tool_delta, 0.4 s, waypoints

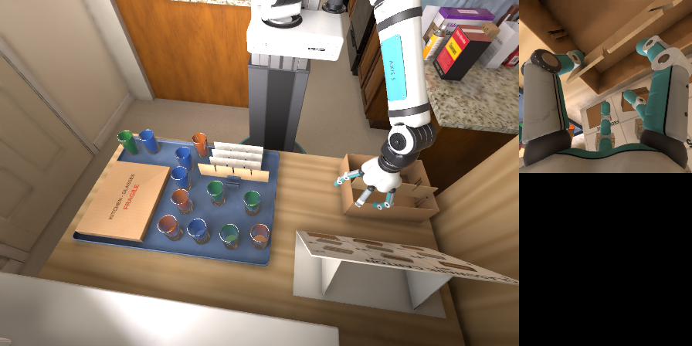R 339 628 354, 0 100 0, -11 0 -99, 79, tips 0 -61 147, 74 -24 147, 24 33 147, -23 33 146, -85 -28 146. Base. Camera 1552, 1 83 56, 100 -2 0

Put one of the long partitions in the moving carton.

R500500514500500500501t500500500i500500500m500499500r500500500l501500500 B500500500
